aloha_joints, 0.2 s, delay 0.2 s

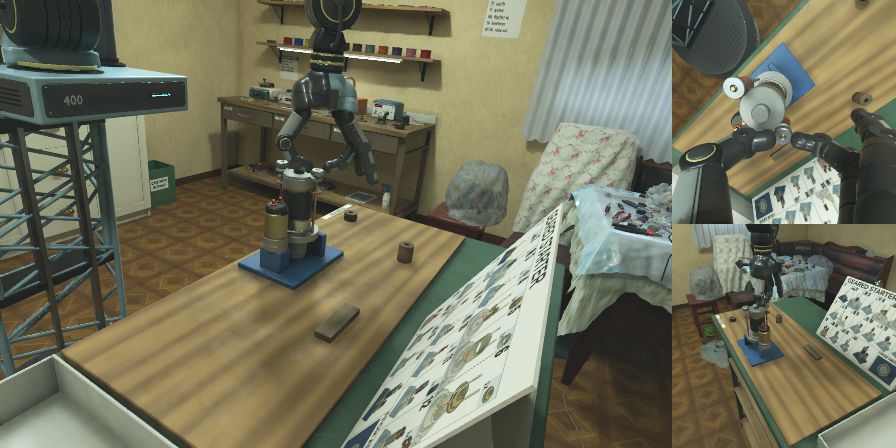R joints 14 31 31 121 -28 35 -2, 592 114 222, 0 0 -100, 77 64 0, 17, tips 0 -22 158, 30 96 176, 0 18 160, -30 99 175. Torso joints 629. Base. Camera 913 -564 426, -35 86 -38, 91 41 10
[0.244, 0.545, 0.548, 2.119, -0.497, 0.605, -0.038, 0.11, 0.000, -0.022, 0.158, 0.030, 0.096, 0.176, 0.000, 0.018, 0.160, -0.030, 0.099, 0.175, 0.629, 0.000, 0.000, 0.000]

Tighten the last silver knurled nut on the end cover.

[0.074, 0.503, 0.336, 2.121, -0.301, 0.558, 0.629, 0.01, 0.000, -0.017, 0.156, 0.030, 0.096, 0.176, 0.000, 0.012, 0.156, -0.030, 0.098, 0.176, 0.629, 0.000, 0.000, 0.000]
